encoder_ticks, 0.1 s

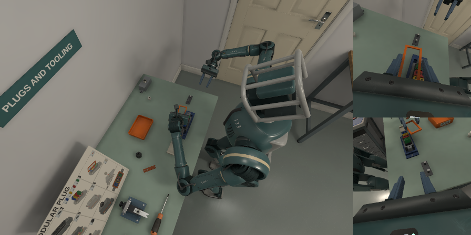R joints 79 97 -100 106 -35 63 -95, 341 -342 114, 13 80 -58, 99 -16 -1, 42. L joints 40 22 -51 108 -110 62 -24, 416 -79 109, 8 -82 -57, -100 -10 0, 50. Torso joints 382. Base. Camera 257 521 1096, 15 -48 -86, -94 -33 2
2952,3149,916,3257,1645,2770,963,42,2509,2296,1465,3276,793,2757,1771,50,382,0,0,2048

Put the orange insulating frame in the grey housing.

2952,3149,915,3257,1644,2770,963,42,2479,2345,1468,3315,873,2769,1687,44,382,0,0,2048
